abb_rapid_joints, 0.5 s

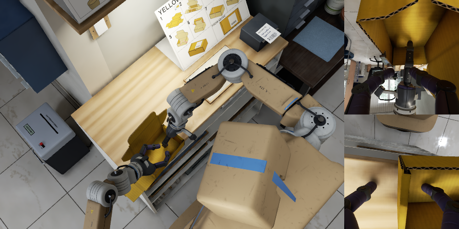R joints 93 5 -111 87 -62 -3 76, 406 -63 18, 11 11 -99, -12 99 9, 78, tips 0 -52 144, 0 43 146. L joints 49 34 -57 107 -54 -5 -35, 374 21 93, 9 -81 -57, 99 11 0, 25, tips 0 21 146, 0 -20 147. Torso joints 481. Base. Camera -8 224 1347, 33 -24 -91, -69 -72 -6
T_ROB_R: MoveAbsJ [92.8,4.6,-111.0,86.9,-62.2,-3.3,76.1], vmax, fine, tool0;
T_ROB_R: g_MoveTo 77.7;
T_ROB_R: Set_thumb [0.0,-51.5,143.7];
T_ROB_R: Set_index [0.0,42.8,146.0];
T_ROB_L: MoveAbsJ [48.6,34.1,-56.5,106.6,-54.5,-5.4,-34.7], vmax, fine, tool0;
T_ROB_L: g_MoveTo 24.5;
T_ROB_L: Set_thumb [0.0,21.2,145.8];
T_ROB_L: Set_index [0.0,-20.0,146.6];
Set_torso [481.2];
Set_base [0.0,0.0,0.0];

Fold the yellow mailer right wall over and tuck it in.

T_ROB_R: MoveAbsJ [93.3,2.5,-111.5,85.5,-64.4,-2.5,76.8], vmax, fine, tool0;
T_ROB_R: g_MoveTo 71.4;
T_ROB_R: Set_thumb [0.0,-48.2,146.5];
T_ROB_R: Set_index [0.0,38.4,147.1];
T_ROB_L: MoveAbsJ [47.4,37.7,-55.4,108.7,-54.4,-3.5,-35.1], vmax, fine, tool0;
T_ROB_L: g_MoveTo 25.1;
T_ROB_L: Set_thumb [0.0,21.4,145.9];
T_ROB_L: Set_index [0.0,-20.3,146.7];
Set_base [0.0,0.1,0.0];
